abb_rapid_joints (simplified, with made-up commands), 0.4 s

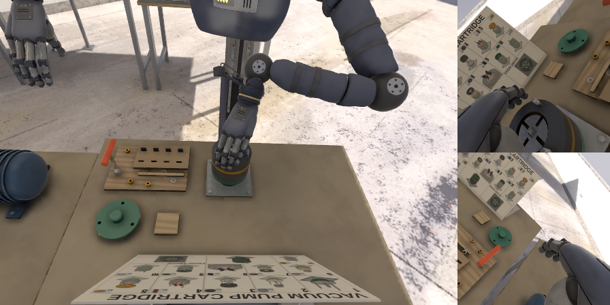R joints 74 98 -74 125 90 -52 3, 421 -371 1149, 0 0 -100, 91 42 0, 96, tips 15 -27 114, 21 120 115, 4 121 116, -13 121 112, -28 117 92. L joints 48 39 -85 131 14 -87 78, 392 72 973, 1 1 -100, -98 19 -1, 96, tips 17 23 117, 21 -122 113, 4 -122 115, -12 -122 112, -27 -115 94. Torso joints 837. Base. Camera 864 145 1490, -65 -11 -75, -23 97 6
T_ROB_R: MoveAbsJ [74.0,97.5,-73.9,124.9,89.8,-52.0,3.5], v10, fine, tool0;
T_ROB_R: g_MoveTo 96.0;
T_ROB_R: Set_thumb [14.7,-26.5,114.3];
T_ROB_R: Set_index [21.4,120.1,114.8];
T_ROB_R: Set_middle [4.1,121.0,115.5];
T_ROB_R: Set_ring [-12.7,121.4,112.3];
T_ROB_R: Set_little [-28.1,116.9,92.5];
T_ROB_L: MoveAbsJ [48.0,38.5,-85.4,130.9,14.2,-87.1,78.2], v10, fine, tool0;
T_ROB_L: g_MoveTo 96.0;
T_ROB_L: Set_thumb [16.7,23.0,116.6];
T_ROB_L: Set_index [21.4,-122.5,113.3];
T_ROB_L: Set_middle [3.6,-121.5,115.2];
T_ROB_L: Set_ring [-12.2,-121.6,112.3];
T_ROB_L: Set_little [-27.5,-114.7,94.4];
Set_torso [837.2];
Set_base [0.0,0.0,0.0];

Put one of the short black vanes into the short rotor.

T_ROB_R: MoveAbsJ [74.0,97.5,-73.9,125.0,89.8,-52.0,3.5], v10, fine, tool0;
T_ROB_R: Set_thumb [14.8,-26.8,114.2];
T_ROB_R: Set_ring [-12.7,121.4,112.2];
T_ROB_R: Set_little [-27.9,118.4,90.9];
T_ROB_L: MoveAbsJ [53.0,38.1,-81.9,135.6,21.5,-93.1,77.9], v150, fine, tool0;
T_ROB_L: Set_thumb [14.7,27.0,114.7];
T_ROB_L: Set_index [20.6,-120.7,115.0];
T_ROB_L: Set_middle [3.6,-121.0,116.2];
T_ROB_L: Set_ring [-12.1,-122.0,112.0];
T_ROB_L: Set_little [-28.5,-118.1,91.8];
